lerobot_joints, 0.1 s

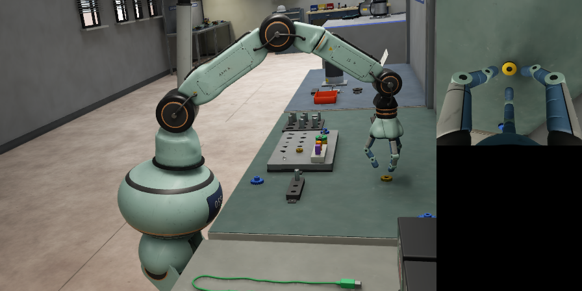R joints -9 44 74 -1 55 19, 584 101 34, -1 0 -100, 99 -16 -1, 45, tips 0 -30 146, 27 16 146, -27 15 146. Torso joints 281. Base. Camera 515 -1375 572, -28 92 -29, 96 26 -11
{"j1.pos": -9.4, "j2.pos": 44.4, "j3.pos": 74.3, "j4.pos": -1.2, "j5.pos": 54.6, "j6.pos": 19.0, "grip.pos": 32, "thumb_x.pos": 0.0, "thumb_y.pos": -30.3, "thumb_z.pos": 146.4, "index_x.pos": 26.7, "index_y.pos": 15.5, "index_z.pos": 146.4, "middle_x.pos": -26.7, "middle_y.pos": 15.2, "middle_z.pos": 146.3, "t1.pos": 281.5, "forward.pos": 0.0, "left.pos": 0.0, "turn_left.pos": 0.0}

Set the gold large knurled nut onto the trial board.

{"j1.pos": -9.5, "j2.pos": 45.7, "j3.pos": 74.6, "j4.pos": -1.5, "j5.pos": 52.6, "j6.pos": 18.8, "grip.pos": 32, "thumb_x.pos": 0.0, "thumb_y.pos": -30.4, "thumb_z.pos": 146.4, "index_x.pos": 26.1, "index_y.pos": 15.2, "index_z.pos": 146.3, "middle_x.pos": -26.8, "middle_y.pos": 15.2, "middle_z.pos": 146.2, "t1.pos": 281.5, "forward.pos": 0.0, "left.pos": -0.1, "turn_left.pos": 0.0}
